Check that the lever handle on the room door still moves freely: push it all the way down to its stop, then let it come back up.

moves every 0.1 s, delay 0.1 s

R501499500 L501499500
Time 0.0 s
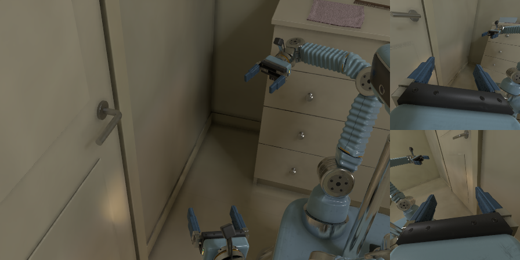C540 R560705556433516427426501568094e651690539 L515698414479510597597516520094e607693370

R501496500 L501496500
R501490500e500491500 L501490500e500491500
R500481500e500482500 L500481499e500482500
R500474500e500476500 L500474499e500476500
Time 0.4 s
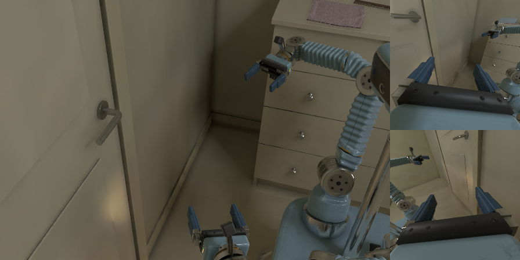C540 R560703557433516427426501568094e651690539 L515695414479510597597516520094e607692370

R500470500e500477500 L501470500e500477500
R501472499e500477500 L501472500e500477500
R501474499e500477500 L501474500e500477500
R501477500e500477500 L500477500e500477500
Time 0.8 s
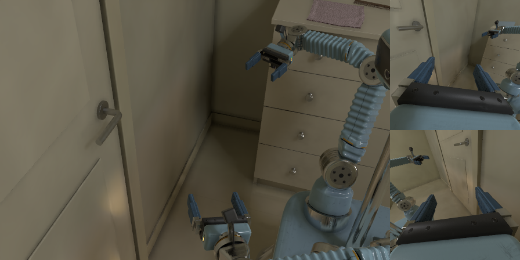C540 R559691556433516427426501568094e651678539 L515684414479510597597516520094e607680370

R501477500e500477500 L501477500e500477500
R501479500e500477500 L501479500e500477500
R500484500e500479500 L501484500e500479500
R500492500e500488500
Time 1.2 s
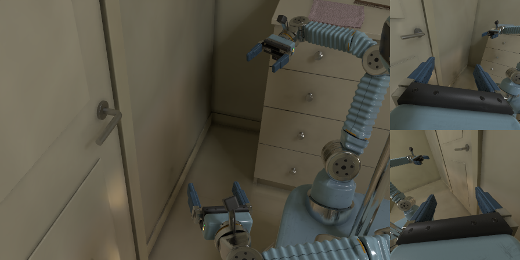C540 R560683557433516427426501568094e651669539 L515676414479510597597516519094e607671370

hold
hold
L501497499
hold
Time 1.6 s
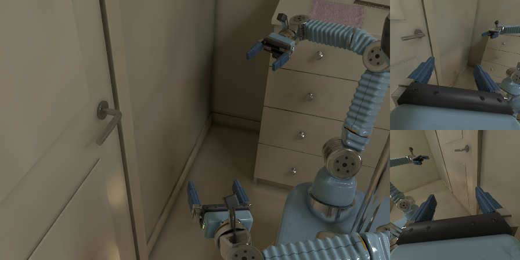C540 R559683557433516427426501568094e651668539 L515676414479510597597516520094e607670370

L501498500500500500487
L493497505496499500500
L482494514489497499481
L472491522484495498500
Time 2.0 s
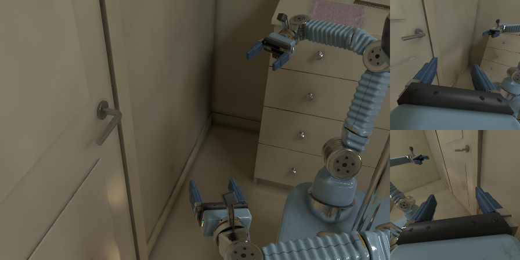C540 R559683556433516427426501568094e651668539 L514675415478513597597516520074e606670370

L466490526481493497486
L464490526481492498500
L464489526482491499487
L466488524484490501500
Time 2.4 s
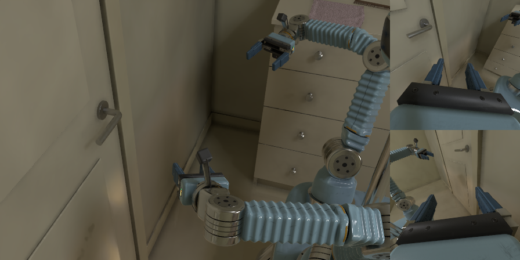C540 R559683557433516427426501568094e651668539 L500672425471538588595518524047e597666376

L468488522485489502486
L469488520486489503500
L470488520487489504486
L472489519488488505500
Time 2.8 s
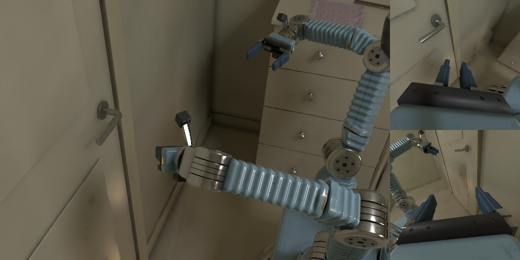C540 R559683557433516427426501568094e651668539 L487668434459554573591526532020e587665382

L474489517489488506487
L475489515489488506500
L476489515489488506500
L477490514490487507500
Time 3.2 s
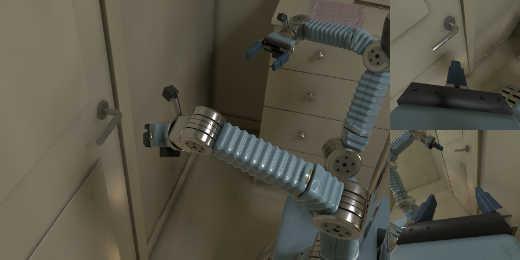C540 R559683557433516427426501568094e651668539 L476664441444561556583538541000e578664388

L479490513490487507500
L480491511490487508500
L480490511490487508500
L483491509492489508500
